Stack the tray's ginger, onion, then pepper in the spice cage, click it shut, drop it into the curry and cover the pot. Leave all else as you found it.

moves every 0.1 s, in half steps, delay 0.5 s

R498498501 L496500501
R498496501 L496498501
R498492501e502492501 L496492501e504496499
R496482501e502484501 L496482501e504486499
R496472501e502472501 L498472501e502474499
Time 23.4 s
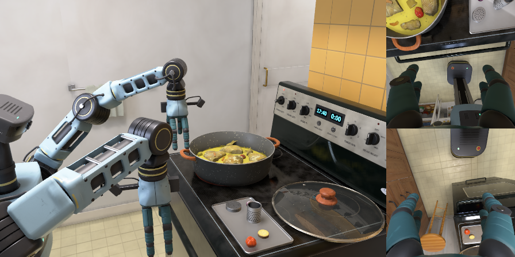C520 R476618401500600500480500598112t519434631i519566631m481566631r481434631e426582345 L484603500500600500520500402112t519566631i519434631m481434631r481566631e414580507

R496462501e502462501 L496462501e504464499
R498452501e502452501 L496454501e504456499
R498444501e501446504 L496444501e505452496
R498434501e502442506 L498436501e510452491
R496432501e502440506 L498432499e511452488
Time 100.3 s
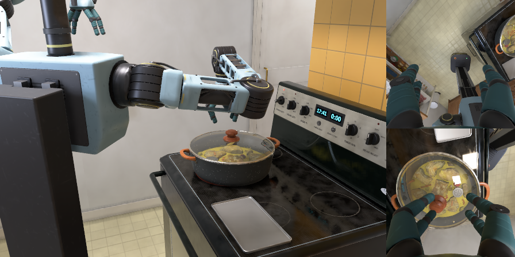C520 R524599536500600500401500484056t519464631i519536631m481537630r481463631e536561462 L396523575500600500594500466112t519566631i519434631m481434631r481566631e342497529

hold
hold
hold
hold
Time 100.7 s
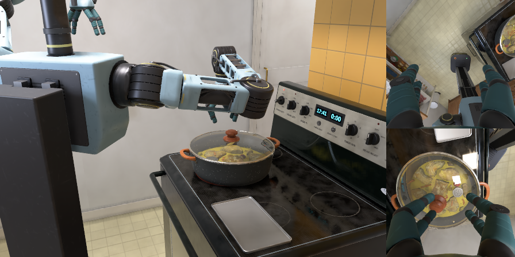C520 R524599536500600500401500484056t519464631i519536631m481537630r481463631e536561462 L396523575500600500594500466112t519566631i519434631m481434631r481566631e342497529

hold
hold
hold
hold
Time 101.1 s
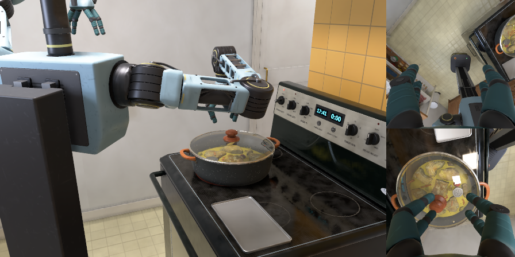C520 R524599536500600500401500484056t519464631i519536631m481537630r481463631e536561462 L396523575500600500594500466112t519566631i519434631m481434631r481566631e342497529

done
